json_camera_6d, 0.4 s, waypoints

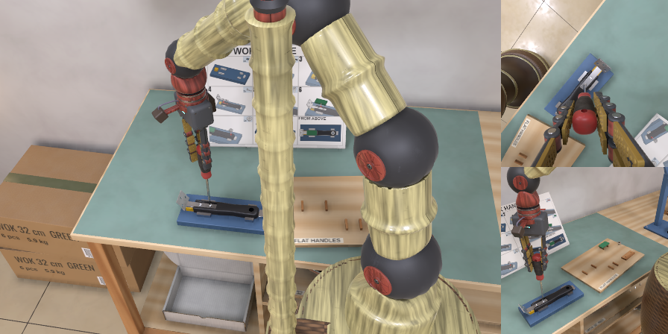R -117 -24 1272, 6 72 70, -53 -57 63, 31. Camera 1080, -6 -71 -70
{"arm": {"position": [-0.117, -0.024, 1.272], "rotation": [-0.847, 0.405, -0.345, -0.529, -0.569, 0.630], "gripper": 0.031}}

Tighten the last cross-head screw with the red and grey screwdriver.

{"arm": {"position": [-0.116, -0.025, 1.271], "rotation": [-0.119, 0.696, -0.708, -0.991, -0.038, 0.129], "gripper": 0.000}}
